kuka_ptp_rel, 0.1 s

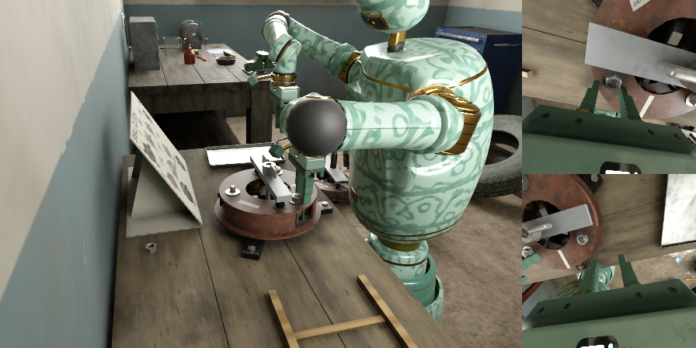R joints 129 43 -101 137 -101 97 -128, 346 -145 208, 1 0 -100, 15 -99 0, 34. L joints 112 28 -105 137 116 -92 145, 324 88 112, 0 0 -100, 18 -98 0, 34. Torso joints 245. Base. Camera 529 916 582, -11 -89 -44, -99 11 2

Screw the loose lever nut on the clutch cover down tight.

L: PTP_REL {A1 -0.18, A2 -0.15, A3 0.12, A4 -1.74, A5 0.35, A6 -0.15, A7 -1.53}
SET_base({forward -0.2, left 0.1, turn_left 0.05})
